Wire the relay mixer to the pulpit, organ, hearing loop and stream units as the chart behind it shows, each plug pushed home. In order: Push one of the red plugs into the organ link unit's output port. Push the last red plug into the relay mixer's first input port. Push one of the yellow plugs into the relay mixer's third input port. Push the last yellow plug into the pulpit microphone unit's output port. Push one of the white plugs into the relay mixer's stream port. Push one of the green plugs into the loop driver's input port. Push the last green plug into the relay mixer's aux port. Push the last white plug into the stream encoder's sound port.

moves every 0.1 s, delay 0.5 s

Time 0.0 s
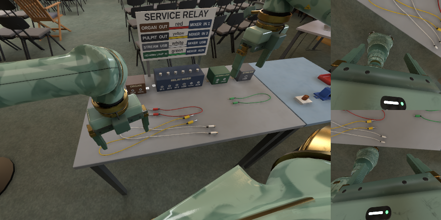C549 R565565350500600500588500547110e617534304 L472589302500600501588499547110e407532270 E472549

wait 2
R499499500
R499499501501499498500
R498499502502497497500
R496499503503496496500
R494498504504496495500 L500499499
R491498505504495495500e493495510
R489499505504493495500e491497511
R486501506504491494500e490496512
R483500507505490494500e489496513
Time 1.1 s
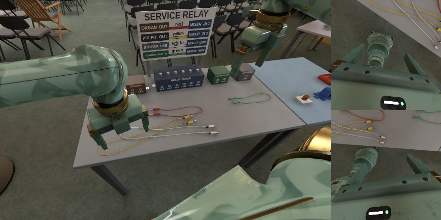C549 R564565351503600502587496550110e616532306 L472589302500600501588500547110e407532270 E472549

R479502506505489494500e486496515
R475505505505488495500e485499516
R470507504505487496500e483504518
R466509502505485497500e481508519
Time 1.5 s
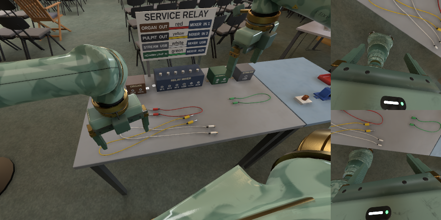C549 R560565353511599509581486557110e612530310 L472589302500600501588500547110e407532270 E472549

R463512500504484499500e479513519 Le500501500
R461515498503484501500e479517518 Le500502500
R459517494503484502500e478523517
R457518490502485504500e476527516
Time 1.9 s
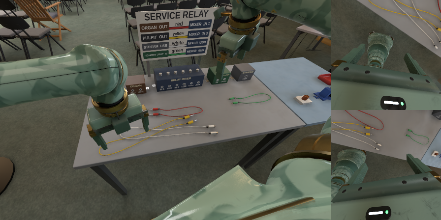C549 R550566356517597519568475569110e605530318 L472589302500600501588500547110e407532270 E472549

R456520487501485507500e478532512
R458521485500487509500e480537508
R461520482499488510500e481541504
R464519481498490512500e483544499
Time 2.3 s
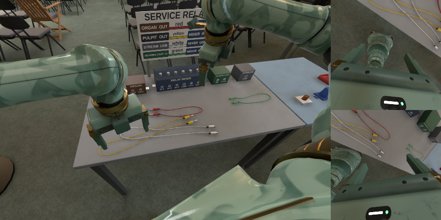C549 R531573355511595528547470583110e595537326 L472589302500600501588500547110e407532270 E472549

R467517482498492513500e484546494
R469513487499495514500e483549490
R469507497501499517500e480552485
R473502509503503518500e478553480
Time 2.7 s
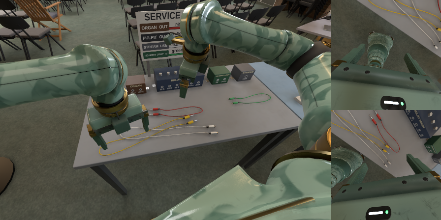C549 R514581349496596529534474590110e585552330 L472589302500600501588499547110e407532270 E472549

R482502518504508517500e477553474
R494507523503512515500e478551468
R507514524501516512500e480547463
R519521523499518509500e483542460
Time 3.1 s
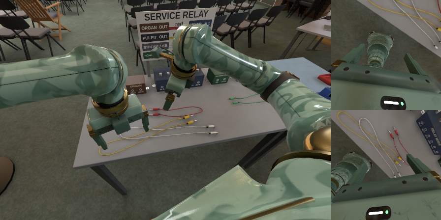C549 R500588343473593526530483594110e577574326 L472589302500600501588499547110e407533270 E472549

R529528519498519505500e486536459
R536534514496520502500e488530458
R539537508494519500500e490525459
R541539502494518498500e491520462
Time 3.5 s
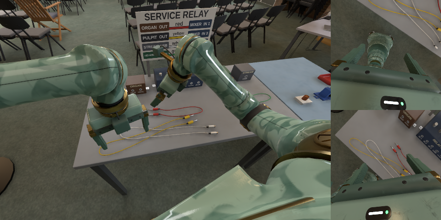C549 R495591353455582535549490586110e568595312 L472589302500600501588499547110e407532270 E472549

R540537497494516496500e493516466
R537534493494513496500e494511470
R532529491494511496500e495508475
R525522491495509496500e496505482
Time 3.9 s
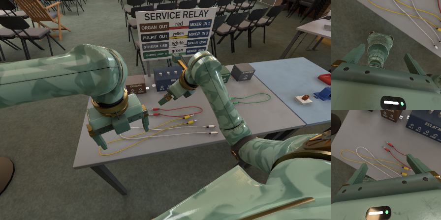C549 R508603359461582541570498571110e563609294 L472589302500600501588499547110e407532270 E472549

R518515493496506497500e497503488
R510509496498503498500e498502493
hold
hold
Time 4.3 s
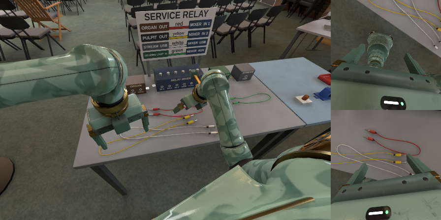C549 R525620357474588540584501554110e561615280 L472589302500600501588499547110e407532270 E472549

hold
hold
hold
hold
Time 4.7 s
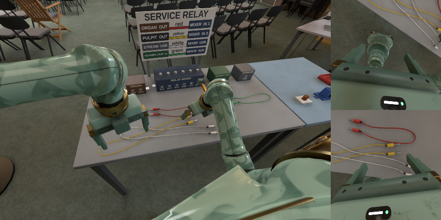C549 R532626355480591537588500547110e560616277 L472589302500600501588499547110e407533270 E472549

R500499499
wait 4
L503499500501502499500
L507498501502505497500
L512496503503508494500e498514500
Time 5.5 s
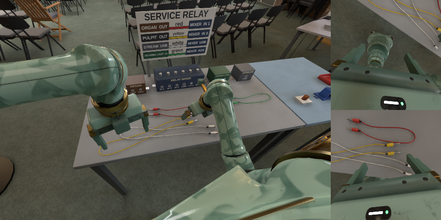C549 R532626355480591537588500547110e560616277 L472589302500600501588499547110e407532270 E472549

L516493505505511492500e498522500
L518490508508514490500e498529499
L518487510510516488500e499534498
L516484513513515487500e499539496
L510481517516514486500e501544493
L502479521518512486500e501550488
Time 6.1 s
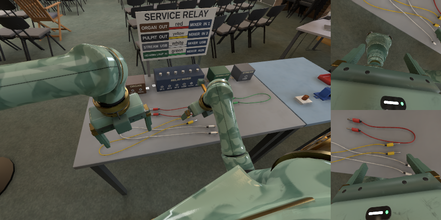C549 R532626355480591537588500547110e560616277 L477587303509599505593490536110e407538270 E472549

L490479525519508487500e503551484
L477482527520503489500e505552480
L461489528521499492500e507554475
L444498525519494495500e508554469
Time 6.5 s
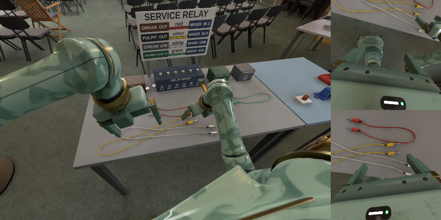C549 R532625355480591537588500547110e560616277 L484581308527595517595471514110e406554268 E472549

L429510519516489499500e511552465
L418523510512485504500e513548461
L411535498507483507500e514543458
L407545484503482510500e516539455
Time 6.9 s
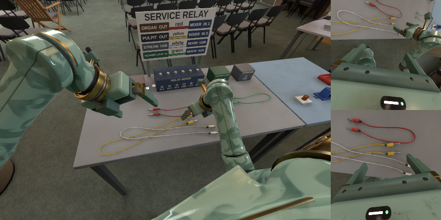C549 R532626355480591537588500547110e560616277 L477572319546580539588453493110e408577260 E472549

L407554469498481512500e517535453
L412557454493482514500e517528454
L421556443489484514500e516522456
L432552437486486513500e515517459
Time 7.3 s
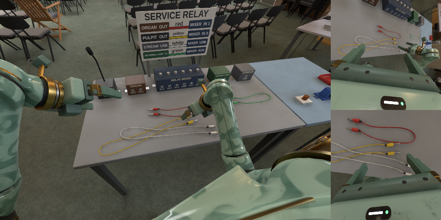C549 R532625355480591537588500547110e560616277 L445579326537569562589455498110e413598243 E472549

L444546435485488511500e514513464
L455537438486490510500e513509469
L466529446487492508500e510506475
L476521457489494506500e507503481
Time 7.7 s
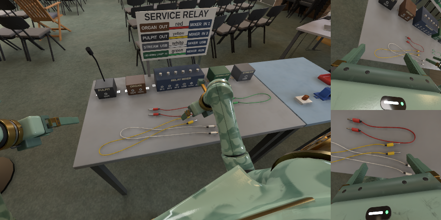C549 R532626355480591537588500547110e560616277 L401605307504578562593474527110e420610223 E472549

L485512470492496504500e505502488
L493505485
hold
L500500500
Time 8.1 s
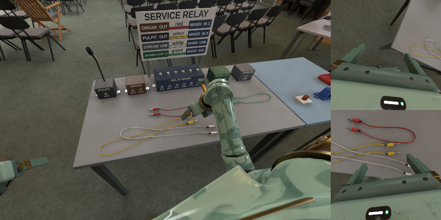C549 R532626355480591537588500547110e560616277 L381622281485588544590494544110e426615209 E472549

hold
hold
E507501
E529504
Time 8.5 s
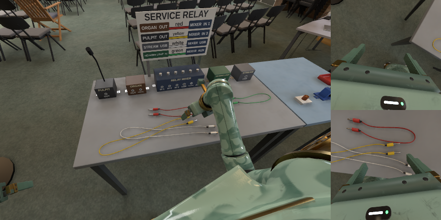C549 R532626355480591537588500547110e560616277 L377626273480591538588500547110e427615205 E472549

E560507
E586510
E594511
E580510
E551507
hold
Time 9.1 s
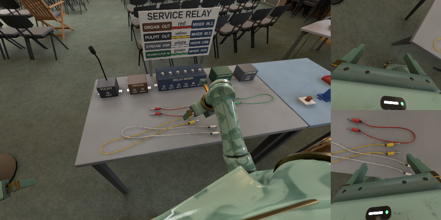C550 R544625351484591539593500538110e564615270 L382626285484591539593500538110e425615213 E478549

hold
hold
hold
hold
